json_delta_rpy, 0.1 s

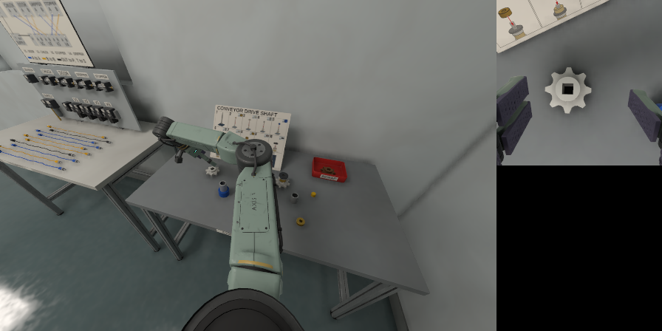R 877 143 116, 35 -42 -84, -77 -64 1, 95. Base. Camera 240 -6 604, 76 -5 -64, -7 -100 0

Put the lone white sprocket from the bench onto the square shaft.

{"arm": {"position": {"x": 4.1, "y": 0.9, "z": -15.3}, "rotation": {"roll": 0.1, "pitch": -0.2, "yaw": -0.3}}}
